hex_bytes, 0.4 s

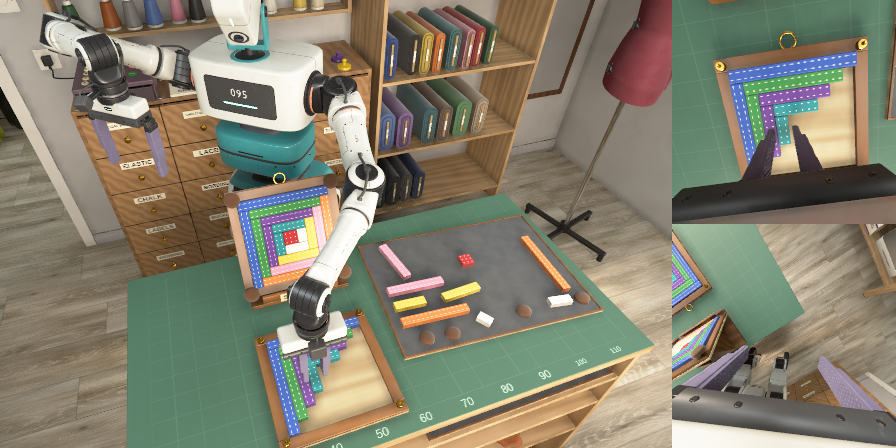R -459 596 858, 0 100 0, -93 0 36, 128. L -48 890 498, 0 100 0, 95 0 32, 32. Base. Camera 939, 0 68 74, 100 0 0

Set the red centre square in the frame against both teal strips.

800800800800800800000955B3765F8007F881B9AE800800800
